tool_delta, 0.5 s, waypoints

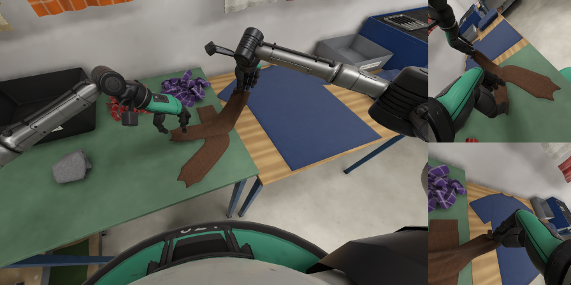R 98 404 526, 1 100 0, 27 0 96, 0, tips 13 41 125, 22 49 125, 4 53 127, -12 47 122, -28 49 110. L -120 418 337, -1 100 0, -91 -1 -40, 39, tips 11 -18 122, 26 -72 129, 3 -73 126, -13 -73 121, -28 -74 109. Base. Head -9 54. Camera 1424, 0 83 57, 100 0 0

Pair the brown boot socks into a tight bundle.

R500500500500500500501t504519493i498491496m500492496r500500500l500500500 L462490530500500502501t503499501i496498497m500500500r500499500l500498500 B500500500
